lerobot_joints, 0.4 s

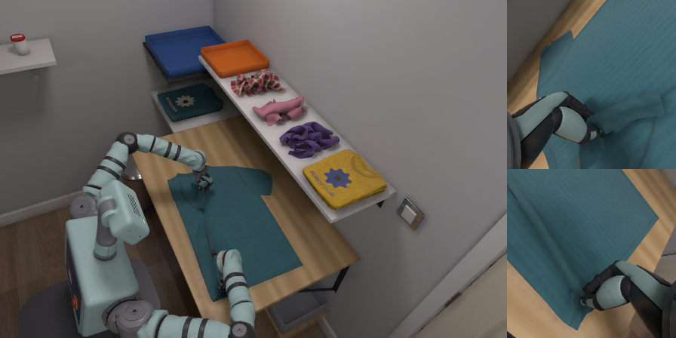R joints 102 67 -86 120 -117 90 -127, 437 -145 30, -57 3 -82, 82 -5 -57, 0, tips 13 31 106, 19 43 106, 2 42 106. L joints -60 143 60 86 126 -63 44, 557 326 36, -43 3 -90, -90 5 43, 0, tips 13 -32 104, 17 -44 105, 4 -44 104. Torso joints 127. Base. Camera 162 -704 1330, 38 58 -72, 87 -48 7
{"right_j1.pos": 101.7, "right_j2.pos": 66.7, "right_j3.pos": -86.2, "right_j4.pos": 120.4, "right_j5.pos": -116.9, "right_j6.pos": 89.9, "right_j7.pos": -127.3, "right_grip.pos": 0, "right_thumb_x.pos": 12.6, "right_thumb_y.pos": 30.8, "right_thumb_z.pos": 105.6, "right_index_x.pos": 18.6, "right_index_y.pos": 42.9, "right_index_z.pos": 105.7, "right_middle_x.pos": 1.6, "right_middle_y.pos": 42.4, "right_middle_z.pos": 105.8, "left_j1.pos": -60.0, "left_j2.pos": 142.5, "left_j3.pos": 60.4, "left_j4.pos": 85.5, "left_j5.pos": 126.3, "left_j6.pos": -63.1, "left_j7.pos": 43.6, "left_grip.pos": 0, "left_thumb_x.pos": 12.9, "left_thumb_y.pos": -31.9, "left_thumb_z.pos": 104.1, "left_index_x.pos": 17.3, "left_index_y.pos": -44.5, "left_index_z.pos": 105.4, "left_middle_x.pos": 4.4, "left_middle_y.pos": -43.9, "left_middle_z.pos": 104.3, "t1.pos": 126.6, "forward.pos": 0.0, "left.pos": 0.0, "turn_left.pos": 0.0}

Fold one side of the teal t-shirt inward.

{"right_j1.pos": 101.6, "right_j2.pos": 66.6, "right_j3.pos": -86.3, "right_j4.pos": 120.3, "right_j5.pos": -116.9, "right_j6.pos": 89.9, "right_j7.pos": -127.3, "right_grip.pos": 0, "right_thumb_x.pos": 16.6, "right_thumb_y.pos": 65.1, "right_thumb_z.pos": 88.6, "right_index_x.pos": 14.9, "right_index_y.pos": 22.6, "right_index_z.pos": 94.9, "right_middle_x.pos": 4.5, "right_middle_y.pos": 32.0, "right_middle_z.pos": 99.7, "left_j1.pos": -60.5, "left_j2.pos": 142.8, "left_j3.pos": 60.5, "left_j4.pos": 85.1, "left_j5.pos": 126.4, "left_j6.pos": -62.7, "left_j7.pos": 42.7, "left_grip.pos": 0, "left_thumb_x.pos": 16.0, "left_thumb_y.pos": -59.8, "left_thumb_z.pos": 89.7, "left_index_x.pos": 16.1, "left_index_y.pos": -24.5, "left_index_z.pos": 95.2, "left_middle_x.pos": 3.7, "left_middle_y.pos": -36.3, "left_middle_z.pos": 100.2, "t1.pos": 126.6, "forward.pos": -0.1, "left.pos": 0.0, "turn_left.pos": 0.0}
